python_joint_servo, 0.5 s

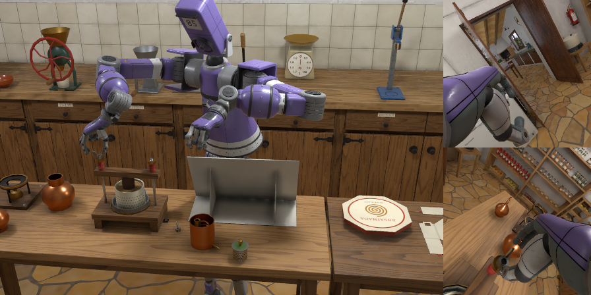R joints 113 33 -104 95 66 -100 114, 527 -190 1114, -2 -3 -100, 58 -82 1, 49, tips 24 17 124, 24 81 126, 6 81 125, -10 40 66. L joints 107 76 -86 134 40 -67 73, 478 250 1213, 44 -1 -90, -90 -7 -44, 25, tips 16 -19 107, 17 -74 108, 6 -44 74, -10 -40 66. Torso joints 522. Base. Camera 1653 1230 1959, -72 -54 -43, -59 81 -2
right.servo_j([1.977, 0.583, -1.810, 1.667, 1.144, -1.739, 1.991])
right.gripper.move(0.049)
right.move_thumb(0.024, 0.017, 0.124)
right.move_index(0.024, 0.081, 0.126)
right.move_middle(0.006, 0.081, 0.125)
right.move_ring(-0.010, 0.040, 0.066)
left.servo_j([1.865, 1.325, -1.492, 2.335, 0.700, -1.170, 1.267])
left.gripper.move(0.025)
left.move_thumb(0.016, -0.019, 0.107)
left.move_index(0.017, -0.074, 0.108)
left.move_middle(0.006, -0.044, 0.074)
left.move_ring(-0.010, -0.040, 0.066)
torso.move(0.522)
base.move(0.000, 0.000, 0.000)

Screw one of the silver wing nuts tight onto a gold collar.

right.servo_j([2.031, 0.646, -1.776, 1.693, 1.170, -1.776, 1.944])
right.move_thumb(0.029, 0.016, 0.124)
left.servo_j([1.796, 1.231, -1.546, 2.234, 0.679, -1.065, 1.204])
left.gripper.move(0.024)
left.move_middle(0.006, -0.044, 0.073)
left.move_ring(-0.010, -0.040, 0.065)
